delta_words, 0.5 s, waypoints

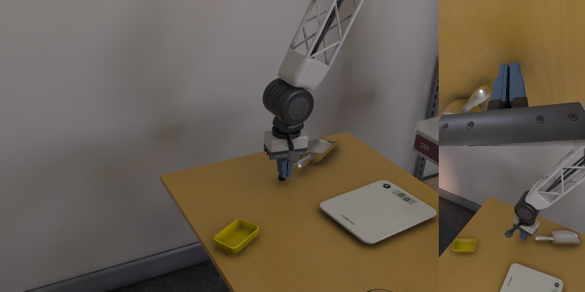R 155 664 1100, 0 100 0, -97 0 -23, 1. Camera 704, -1 47 88, 100 1 0

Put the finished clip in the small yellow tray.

R left 62 up 41 near 119 tipaway 0 close 1
